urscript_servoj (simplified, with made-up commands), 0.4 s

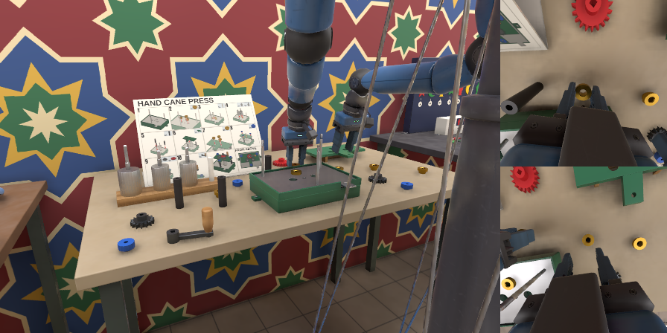R joints -10 -8 95 -3 -70 10, 443 -164 97, 30 0 -96, 0 -100 0, 46. L joints -30 21 50 -3 -61 17, 511 -24 47, 17 -5 -98, -25 -97 0, 31. Torso joints 845. Base. Camera -348 511 337, 88 -38 -29, -40 -92 -2
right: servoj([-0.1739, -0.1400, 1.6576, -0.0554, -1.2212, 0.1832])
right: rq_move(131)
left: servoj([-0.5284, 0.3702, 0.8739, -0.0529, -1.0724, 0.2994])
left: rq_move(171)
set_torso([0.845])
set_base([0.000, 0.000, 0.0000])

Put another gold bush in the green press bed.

right: servoj([-0.1139, 0.0446, 1.4120, -0.0111, -1.3542, 0.1137])
left: servoj([-0.5273, 0.1238, 1.4122, -0.0606, -1.3750, 0.3742])
left: rq_move(255)
set_base([0.000, 0.000, -0.0001])
